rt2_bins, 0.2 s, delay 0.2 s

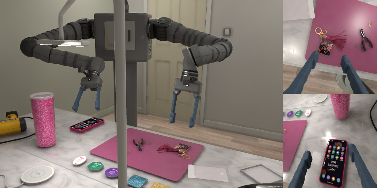R 456 -65 96, 70 7 -71, -3 -99 -13, 100. L 577 387 107, 22 -11 -97, -27 -96 5, 61. Camera 1478 416 446, -95 -20 -25, -21 98 0

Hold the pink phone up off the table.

0 127 129 117 122 136 106 49 135 129 113 131 131 115 130
